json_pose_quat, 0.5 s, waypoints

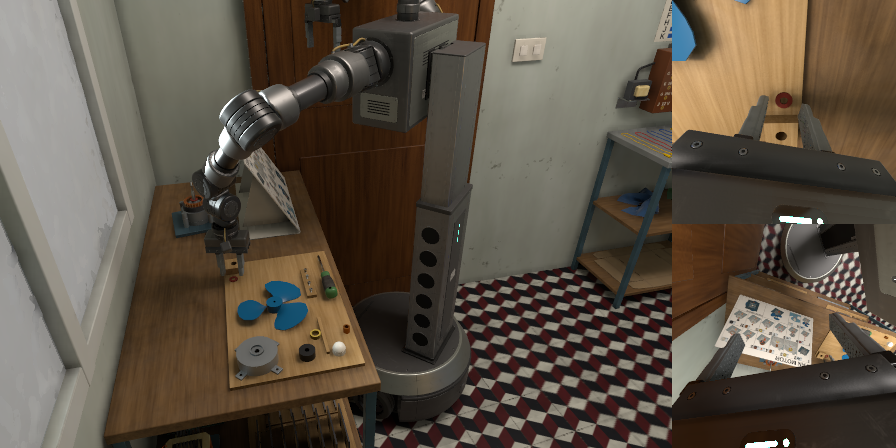R 311 45 534, -1 0 -100, -97 24 1, 110. L 265 611 42, 0 0 -100, 87 50 0, 40. Base. Camera -556 1379 842, 45 -73 -52, -85 -52 -2
{"right": {"position": [0.311, 0.045, 0.534], "rotation": [0.005, 0.616, -0.788, -0.001], "gripper": 0.110}, "left": {"position": [0.265, 0.611, 0.042], "rotation": [0.001, 0.502, 0.865, 0.000], "gripper": 0.040}, "base": [0.000, 0.000, 0.000]}

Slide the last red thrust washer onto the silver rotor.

{"left": {"position": [0.265, 0.611, 0.022]}}
